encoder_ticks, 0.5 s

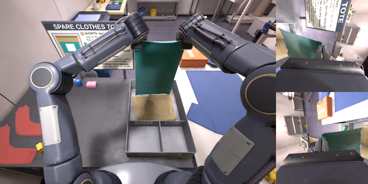R joints -36 24 -30 77 -45 38 -54, 656 -235 493, 80 -24 -56, -57 0 -82, 3. L joints -2 52 71 67 -105 79 -32, 656 7 493, 82 1 -57, 57 0 82, 3. Torso joints 573. Base. Head 0 49. Camera 51 0 784, 66 0 -75, 0 -100 0
1635,2318,1711,2919,1540,2481,1429,3,2025,2636,2855,2806,858,2942,1678,3,573,0,0,2048,2048,2602

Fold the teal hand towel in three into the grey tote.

1605,2282,1694,2998,1507,2478,1465,3,2053,2617,2858,2890,882,2956,1733,2,573,0,0,2048,2049,2601
